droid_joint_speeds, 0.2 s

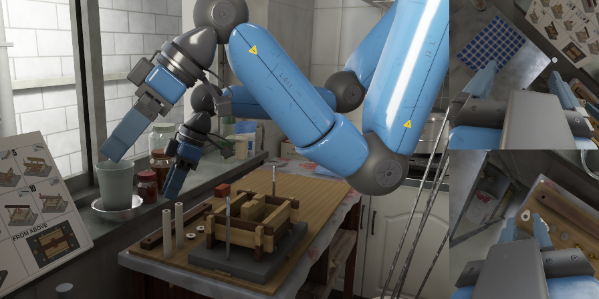R joints -36 33 62 2 -71 -4, 588 165 174, 30 25 -92, 63 -78 -1, 31. L joints 31 8 131 -1 -99 0, 475 465 365, 55 34 -76, 53 -85 0, 94. Torso joints 830. Base. Camera 97 915 496, 42 -88 -24, -90 -43 1

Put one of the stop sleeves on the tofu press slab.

[-0.01, 0.10, -0.41, -0.07, 0.40, 0.22, 0.67, 0.00, 0.00, 0.01, 0.00, 0.00, 0.00, 0.00, 0.000, 0.000, 0.000, 0.00]
